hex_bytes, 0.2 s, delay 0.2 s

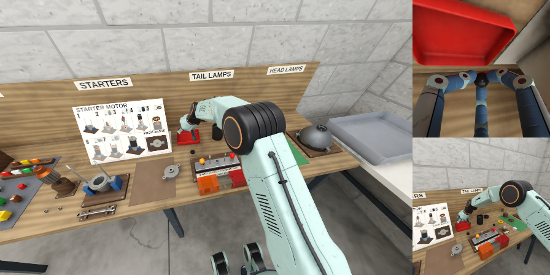R -139 532 635, -43 77 47, -89 -46 -6, 18, tips 0 -17 145, 15 9 145, -15 9 146. Base. Camera 615, 0 69 72, 100 0 0

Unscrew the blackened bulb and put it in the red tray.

83C7628ED800800800F96800800800800800800800800800800800800
